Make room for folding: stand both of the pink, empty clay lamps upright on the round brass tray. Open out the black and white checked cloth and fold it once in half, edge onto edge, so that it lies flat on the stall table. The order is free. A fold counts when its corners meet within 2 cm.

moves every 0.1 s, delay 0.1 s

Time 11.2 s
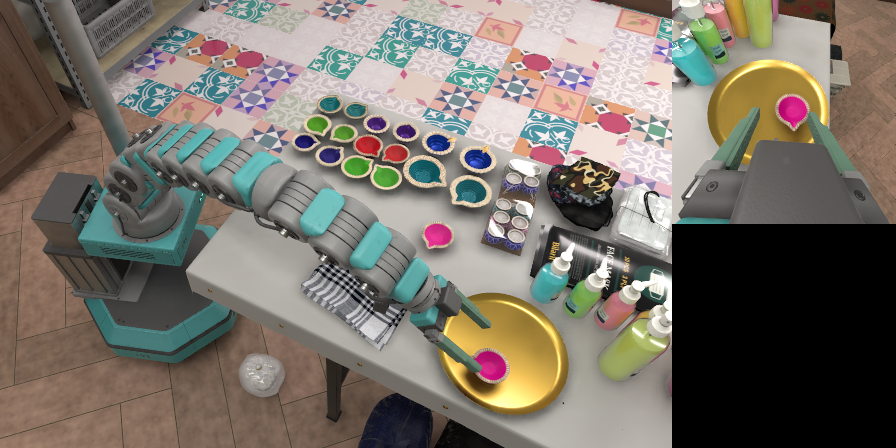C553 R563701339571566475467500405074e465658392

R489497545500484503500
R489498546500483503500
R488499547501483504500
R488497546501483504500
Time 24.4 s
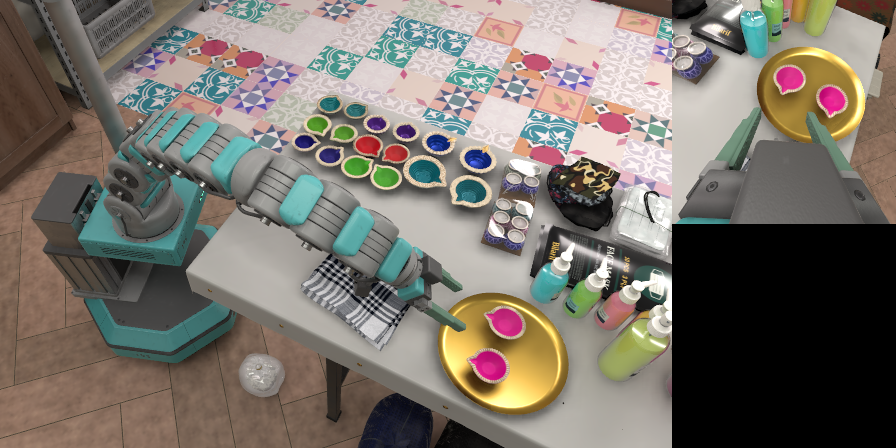C553 R556701355569572496497498400062e458652394

R470500504501483505497
R470501503500483505500
R469500503500484505497
R470500503500484505500
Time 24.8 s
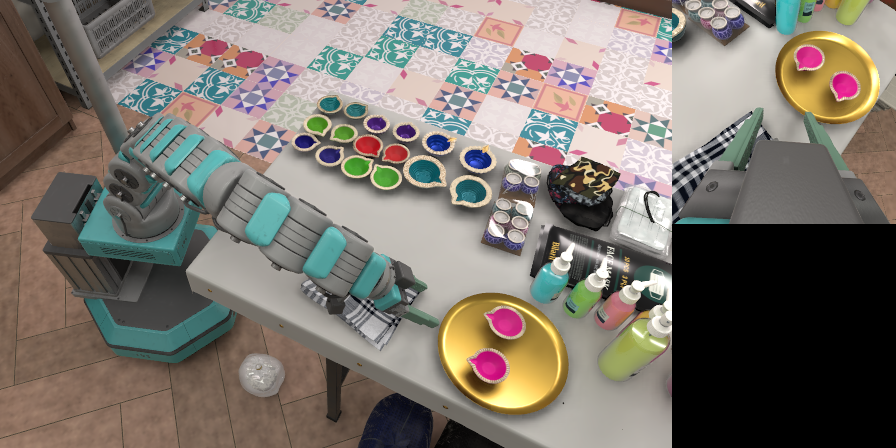C553 R542701356563576513522498402056e453652388

R476501503500487505497
R483501502501491504500
R491500503501495502497
R497499501
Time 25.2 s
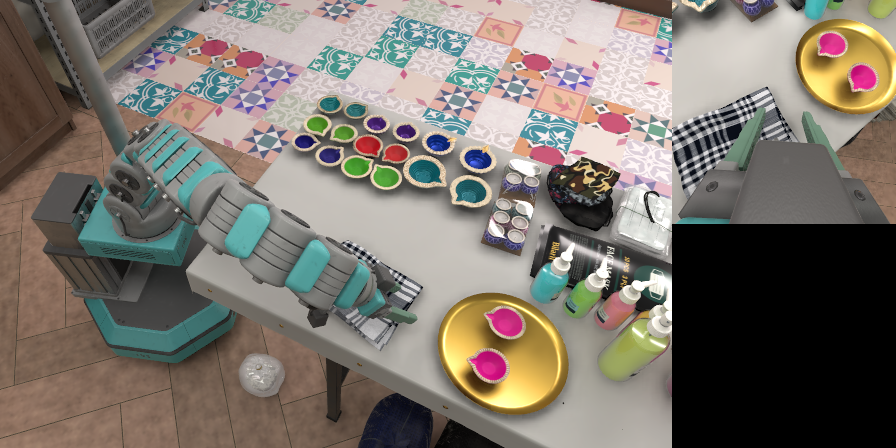C553 R533702356556580523537500407050e451654383

R499498501500499500497
hold
R500499501500500500497
hold
